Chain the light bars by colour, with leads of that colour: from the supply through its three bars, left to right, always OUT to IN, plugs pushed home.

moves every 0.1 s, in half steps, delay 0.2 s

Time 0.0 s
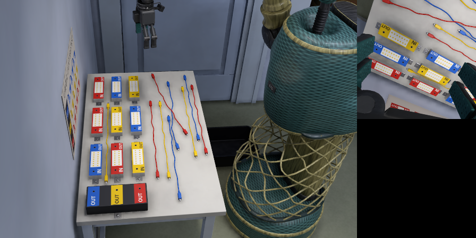C543 R477728623500600500532500405112e579620662

hold
R500496500
R500486500e500488500
R500474500e500474500
R501464498e500462500
R501456498e500458500
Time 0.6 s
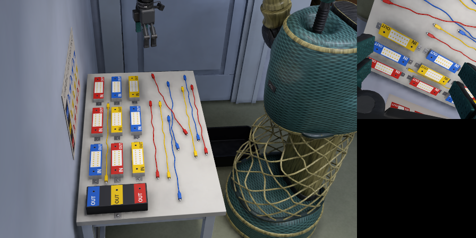C543 R477725623500600500532500405112e580618662

R500448500e504456501
R500448500e504458501
R501458498e500460500
R501462498e498460499
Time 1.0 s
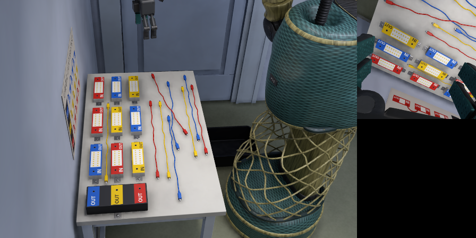C543 R477714623500600500532500405112e580608662

R500460500e500458500
R500458500e500458500
R500458500e500458500
R501458498e500458500
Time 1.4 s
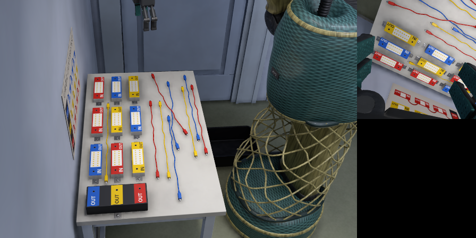C543 R477705623500600500532500405112e580599662

R501458498e500458500
R500458500e500458500
R500456500e500458500
R501460498e500458500
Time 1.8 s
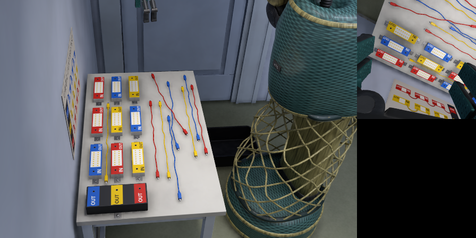C543 R477696623500600500532500405112e580590662

R501458498e500458500
R500460500e500458500
R500464500e498460499
R500476500e496464499
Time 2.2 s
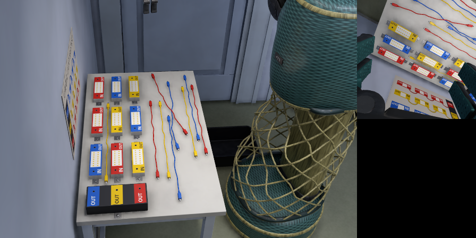C543 R477687623500600500532500405112e580581662

R500488500
hold
hold
hold
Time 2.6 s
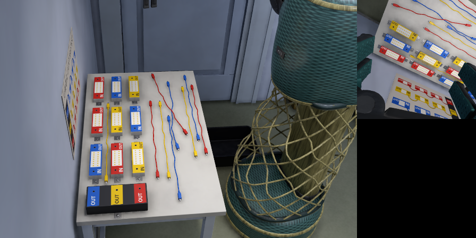C543 R477684623500600500532500405112e579576662

R501498498
hold
B500500506
B500500521
R501500496 B500500538
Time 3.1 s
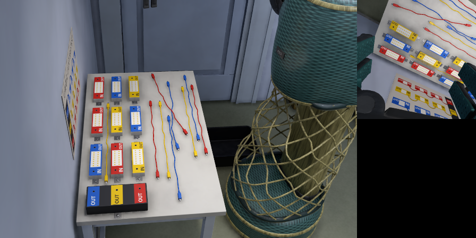C543 R477684623500600500532500405112e579576661

B500500552
R501500493 B500500560
R501498496 B500500562
B500500558
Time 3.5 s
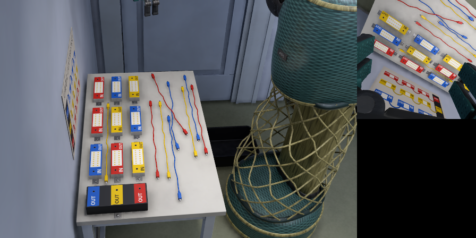C543 R479684599500600500544500410112e574576649

B500500548
R500500503 B500500532
B500500513
R499498507
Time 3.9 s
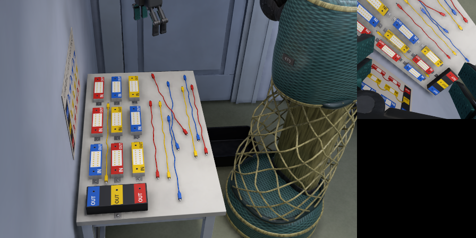C543 R485684570500600500558500418112e572576636

hold
hold
hold
R511518496500502500460
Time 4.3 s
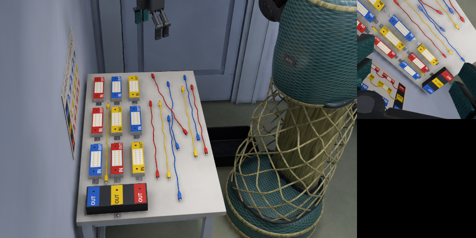C543 R485684569500600500558500419112e571576636

R524540497501506498460
R536562492506518490460
R543574484510532482500
R541576480511542478500
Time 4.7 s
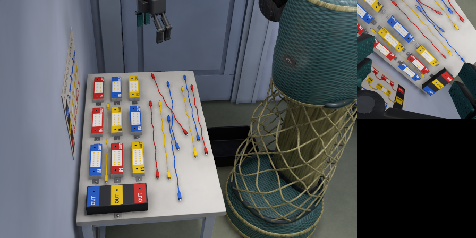C543 R488690569502600501555500417112e571577632

R540570482510548474460
R537566485507548474460
R535566488505548473460
R534568485501548472478
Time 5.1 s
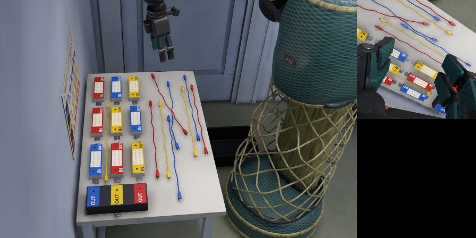C543 R497706565520598505525500403060e566583619

R533568484498548472500
R532568488497548470500
R532568491495548472500
R531568492491548474500
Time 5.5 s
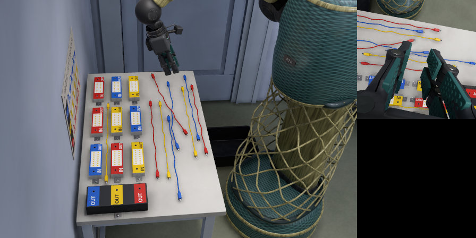C543 R505721562540591495489500401026e554590616

R531568492488548474500
R531566495486548477500
R530566497484548478500
R531568498483548480500
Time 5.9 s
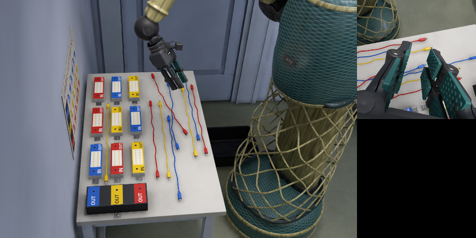C543 R512736560553581473454501411026e539597623

R530568499482546481500e414554589
R533566499478546483500e412566598
R533566499476548485500e411578595
R531564501478546486500e417586589
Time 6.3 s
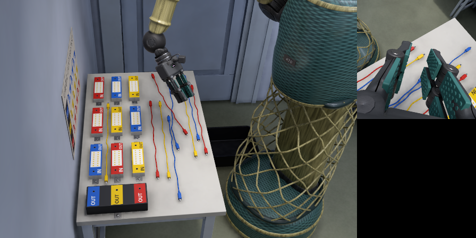C543 R518751559550568446426500433026e520609640

R531564504478544489500e419600589
R531562504478540492500e423610584
R533560505478540494500e427622580
R534566503481536497500e435628550
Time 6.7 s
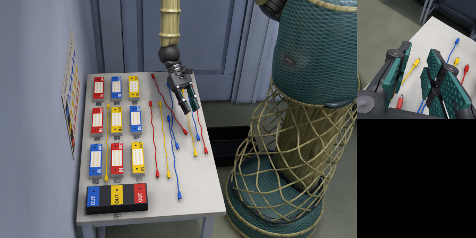C543 R525765559534552422408501461026e503630657

R536580502483530498500e442628502
R528576498489518501500e457606476
R517562499496508502500
R508534499
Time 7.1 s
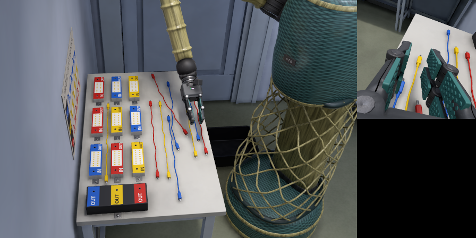C543 R532781560515540410401501484026e491655660

hold
R501502498
hold
R501500498
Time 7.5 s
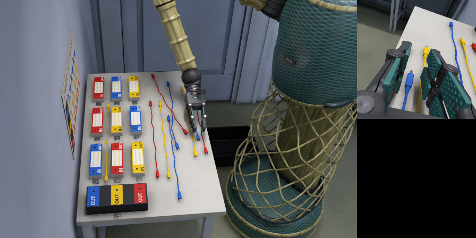C543 R534788560513539409401500486026e489660658

hold
hold
R503498500
hold
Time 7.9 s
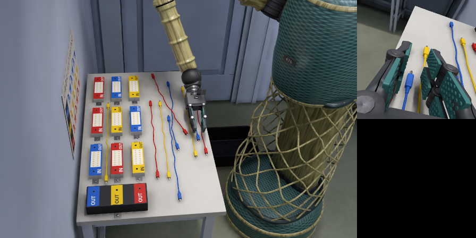C543 R534788560513539409401500486026e489660658

R500498500
hold
hold
hold
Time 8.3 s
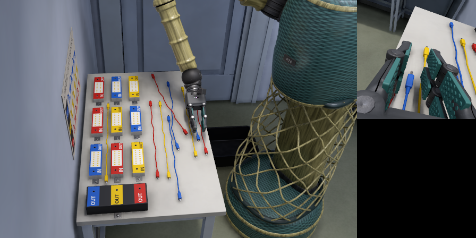C543 R534787560513539409401500486026e489660658

R500506503
R500510503501502498500
R499510502
R500510500503502500500
R500512500
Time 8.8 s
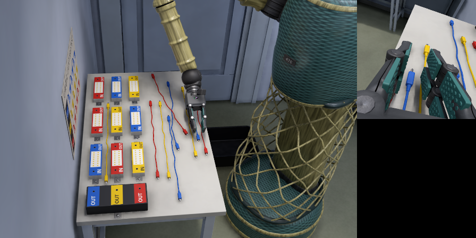C543 R534789560512540409401501487026e489661658

R500512500502502501500
R500510500502502501500
R500510500
R501512498503500500500
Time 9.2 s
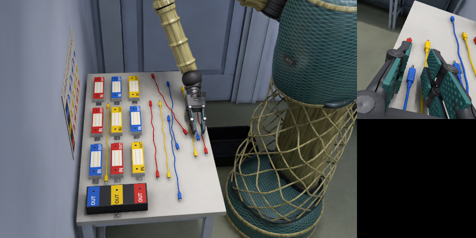C543 R533792560511541410401500488026e488663656

R501512498
R501510498
R500510500
hold
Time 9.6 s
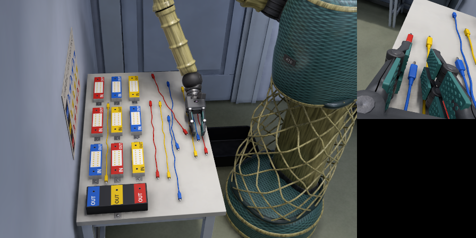C543 R534794560511542410401500488026e488665655

R500500500
hold
hold
hold
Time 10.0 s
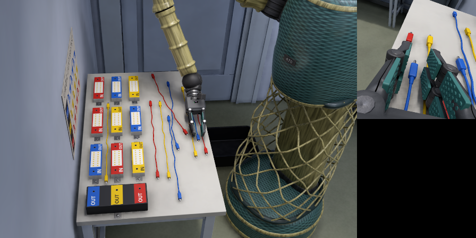C543 R533794560511542410401500488026e488665655

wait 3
R500502500
R501504498
hold
hold
R500504500500500500474
hold
hold
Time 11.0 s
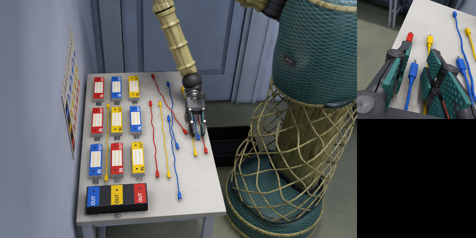C543 R533795560511542410401500488026e488665655

hold
hold
hold
Re499506507
Re496514526
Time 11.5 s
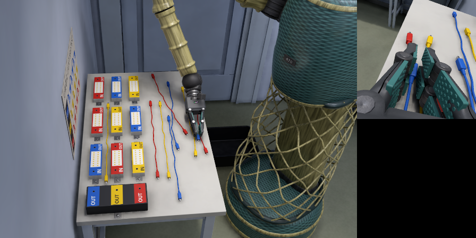C543 R533795560511542410401500488011e488666655

Re495522539
Re496526544
Re497524543
R501488498e502506531
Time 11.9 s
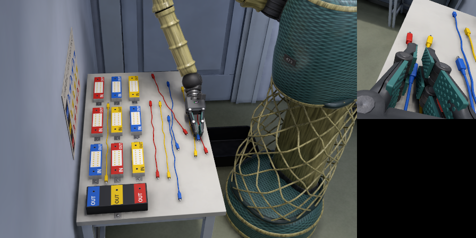C543 R533795560511542410401500488011e487669662

R501466493e507478519
R502452462503498500500e509456484
R501450423504496501500
R499462398510492501500
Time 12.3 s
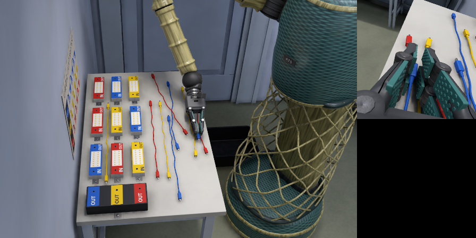C543 R533790559511542410401500488011e488666665

R498478390516486503500
R500488391522480506500
R500490397524478505500
R500490399526478507500e513488437
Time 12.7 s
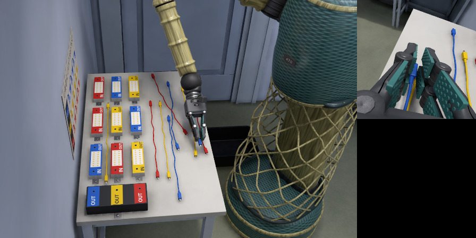C543 R534783537518550415402500479011e492654643

R502492401526476510500
R502494401525476511500
R498494400525476511500e471604491
R496494401524476513500e485590460
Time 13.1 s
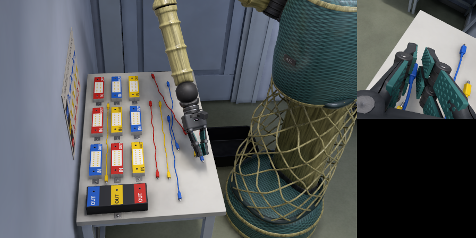C543 R535782514528567432408500462011e491660634

R501494402522476511500e506554420
R508494400522478514500e521526397
R510494400522476517500e535512381
R506494399521476518500
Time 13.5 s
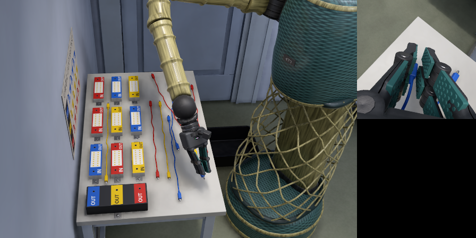C543 R534781492533580451416501445011e491675619

R500496399521476518500
R478494409521476521500
R455492424520474523500
R428490455519472524500
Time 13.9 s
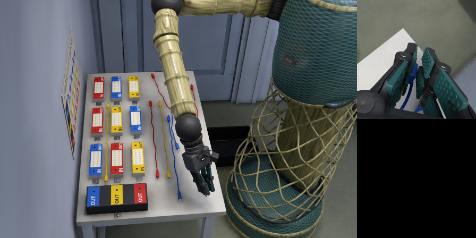C543 R535779471529591471428501431011e502678593

R407490491519472527500
R396490513517472529500e525482469
R394492521516472530500
R395494523516472530500
